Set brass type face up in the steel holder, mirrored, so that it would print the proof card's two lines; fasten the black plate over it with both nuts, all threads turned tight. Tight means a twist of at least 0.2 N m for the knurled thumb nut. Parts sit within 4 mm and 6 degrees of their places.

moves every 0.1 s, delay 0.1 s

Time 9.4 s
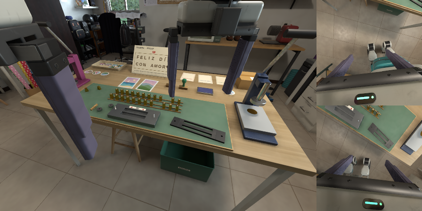C537 R521542319500600500600500509128e585489281 L455540275500600500600500509128e387486246 E495537

hold
R506500496
R515500491
R528500484
R539500477
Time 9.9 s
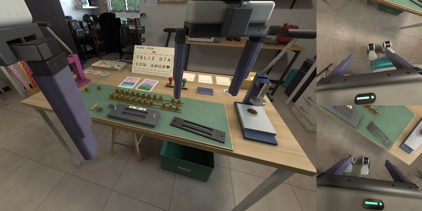C537 R528542315500600500600500509128e592490277 L455540275500600500600500509128e387486246 E495537

R546499472e543511473
R549499470e543514470
R551500469e542520469
R552500469e539526469
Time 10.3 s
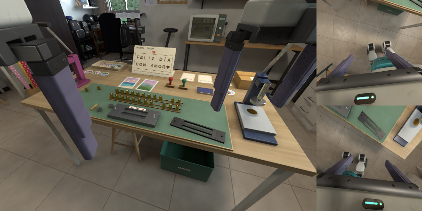C537 R546542304499600501600501509128e606494268 L455540275500600500600500509128e387486246 E495537

R550500470e535529470
R548500471e530530472
R543500474e523522469
R534500479e515509466
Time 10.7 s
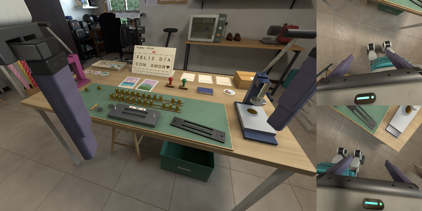C537 R569542290499600501600501509128e624509251 L455540275500600500600500509128e387486246 E495537

R521500487e507501475
Re502498489
R502500499
hold
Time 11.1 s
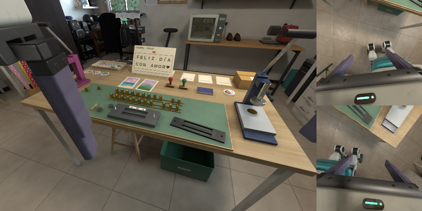C537 R575542286499600500600501509128e626510244 L455540275500600500600500509128e387486246 E495537

hold
B503500497
B511500486
B522499472
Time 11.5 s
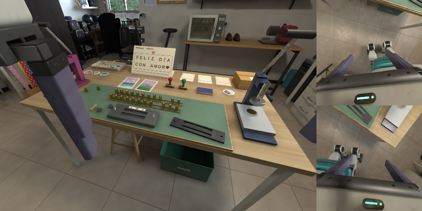C537 R575542286500600500600500508128e627510244 L456540277500600500600500508128e388486249 E495537

B533499458
B543498446
B550497437
L501500501 B554497431
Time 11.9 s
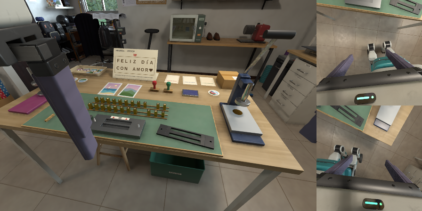C537 R586543285500600500600500504128e635510241 L466540280500600500600500504128e396487255 E495537

B556497429
B555496429
B552496433
L501500500 B547497440
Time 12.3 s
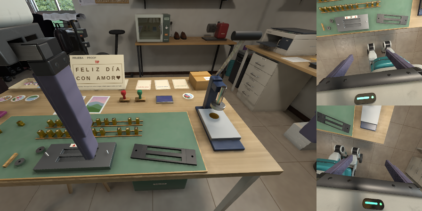C537 R582542289500600500600500504128e631510244 L462540285500600500600500504128e393486260 E495537

R500500499 B539498450
B529499462
B518500476
B507500490
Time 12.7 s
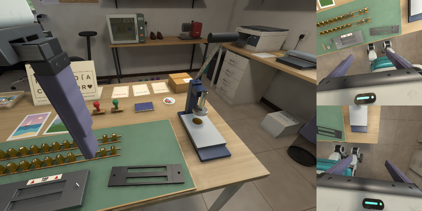C538 R578542286500600500600500508128e629510243 L459540276500600500600500508128e390486248 E495537

R500499499 L499500498
hold
hold
L500500501
